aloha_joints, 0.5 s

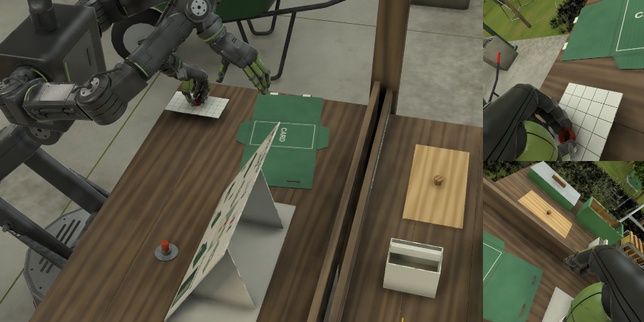R joints 109 19 -75 73 -109 94 -129, 585 -71 287, 0 0 -100, 100 0 0, 96, tips 15 -12 123, 21 106 124, 4 106 125, -13 107 122, -28 104 102. L joints 110 27 -111 129 79 -102 151, 376 138 48, 0 -1 -100, -63 -78 1, 14, tips 15 -33 123, 21 -62 125, 4 -63 125, -12 -58 122, -28 -60 110. Torso joints 312. Base. Camera 1008 -1416 1248, -23 72 -65, 96 28 -4
[1.914, 0.463, -1.930, 2.260, 1.370, -1.784, 2.638, 0.15, 0.015, -0.033, 0.123, 0.021, -0.062, 0.125, 0.004, -0.063, 0.125, -0.012, -0.058, 0.122, -0.028, -0.060, 0.110, 1.904, 0.329, -1.306, 1.276, -1.900, 1.633, -2.245, 1.00, 0.015, -0.012, 0.123, 0.021, 0.106, 0.124, 0.004, 0.106, 0.125, -0.013, 0.107, 0.122, -0.028, 0.104, 0.102, 0.312, 0.000, 0.000, 0.000]

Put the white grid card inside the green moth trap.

[1.876, 0.413, -1.932, 1.992, 1.328, -1.742, 2.466, 0.00, 0.015, -0.039, 0.121, 0.020, -0.057, 0.124, 0.004, -0.061, 0.124, -0.012, -0.059, 0.122, -0.028, -0.060, 0.110, 1.904, 0.328, -1.306, 1.275, -1.901, 1.632, -2.246, 1.00, 0.015, -0.012, 0.123, 0.021, 0.106, 0.124, 0.004, 0.106, 0.125, -0.013, 0.107, 0.122, -0.028, 0.104, 0.102, 0.312, 0.000, 0.000, 0.000]
